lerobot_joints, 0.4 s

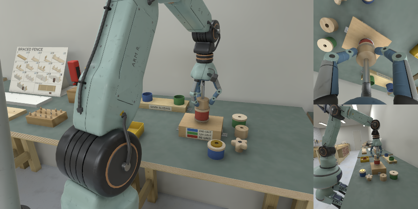R joints 14 14 96 3 59 -106, 458 -116 138, 0 0 -100, 0 100 0, 48, tips 0 -32 147, 29 16 147, -27 16 146. Torso joints 167. Base. Camera -312 -226 458, 86 33 -40, 34 -94 -5
{"j1.pos": 14.4, "j2.pos": 14.4, "j3.pos": 95.9, "j4.pos": 3.2, "j5.pos": 59.0, "j6.pos": -105.8, "grip.pos": 34, "thumb_x.pos": 0.0, "thumb_y.pos": -31.5, "thumb_z.pos": 146.6, "index_x.pos": 29.1, "index_y.pos": 15.9, "index_z.pos": 146.7, "middle_x.pos": -26.9, "middle_y.pos": 16.3, "middle_z.pos": 146.1, "t1.pos": 167.1, "forward.pos": 0.0, "left.pos": 0.0, "turn_left.pos": 0.0}

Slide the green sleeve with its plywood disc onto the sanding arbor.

{"j1.pos": 14.8, "j2.pos": 12.5, "j3.pos": 92.5, "j4.pos": 3.2, "j5.pos": 64.3, "j6.pos": -105.9, "grip.pos": 58, "thumb_x.pos": 0.0, "thumb_y.pos": -49.5, "thumb_z.pos": 146.6, "index_x.pos": 43.2, "index_y.pos": 24.5, "index_z.pos": 146.7, "middle_x.pos": -41.9, "middle_y.pos": 24.1, "middle_z.pos": 146.3, "t1.pos": 167.1, "forward.pos": 0.0, "left.pos": 0.0, "turn_left.pos": 0.0}
